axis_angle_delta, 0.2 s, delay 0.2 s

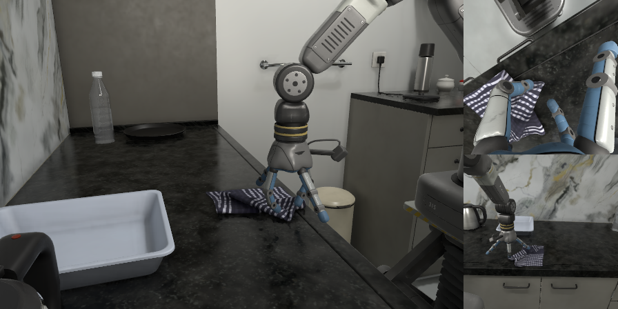R 386 -110 857, 0 0 -100, 96 27 0, 35, tips 0 -24 123, 96 0 109, 0 24 123, -96 0 109. Camera 636 452 1134, -23 -93 -28, -97 25 -1

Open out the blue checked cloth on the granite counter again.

position: -0.1 -1.3 2.4; rotation: -0.29 -0.10 -0.95 6.8; gripper: 3.4; index: 0.0 0.0 0.0; middle: 0.0 0.0 -0.1; ring: 0.0 0.0 0.1
